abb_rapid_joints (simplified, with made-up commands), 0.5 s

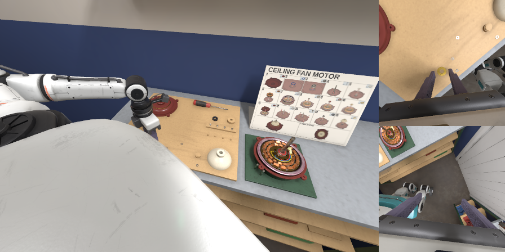R joints 18 132 13 105 -40 107 -159, 272 -379 430, 0 0 -100, 0 -100 0, 128. L joints 95 109 -111 130 78 -79 21, 246 445 47, 0 0 -100, -3 -100 0, 44. Torso joints 357. Base. Head 49 46. Camera 123 61 527, 45 53 -72, 76 -65 0
T_ROB_R: MoveAbsJ [18.1,132.1,13.3,104.9,-39.9,106.6,-159.2], v10, fine, tool0;
T_ROB_R: g_MoveTo 128.0;
T_ROB_L: MoveAbsJ [95.0,109.2,-110.6,130.4,78.3,-79.0,21.1], v10, fine, tool0;
T_ROB_L: g_MoveTo 43.7;
Set_torso [356.9];
Set_base [0.0,0.0,0.0];
Set_head [49.3,45.9];

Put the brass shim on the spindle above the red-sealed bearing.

T_ROB_L: MoveAbsJ [92.6,107.9,-114.1,129.0,75.4,-73.8,21.9], v50, fine, tool0;
Set_head [49.1,45.9];
